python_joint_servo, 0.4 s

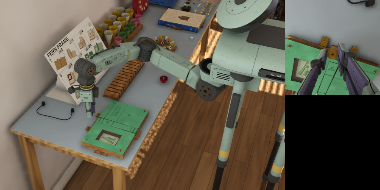R joints 16 100 -81 87 100 -100 -126, 711 263 87, -1 -1 -100, 32 -95 0, 22. Torso joints 602. Base. Camera 32 1347 1220, 28 -72 -63, -93 -38 1
arm.servo_j([0.279, 1.743, -1.411, 1.524, 1.742, -1.744, -2.199])
arm.gripper.move(0.022)
torso.move(0.602)
base.move(0.000, 0.000, 0.000)

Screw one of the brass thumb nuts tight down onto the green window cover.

arm.servo_j([0.088, 1.730, -1.407, 1.447, 1.708, -1.755, -2.602])
arm.gripper.move(0.019)
torso.move(0.603)
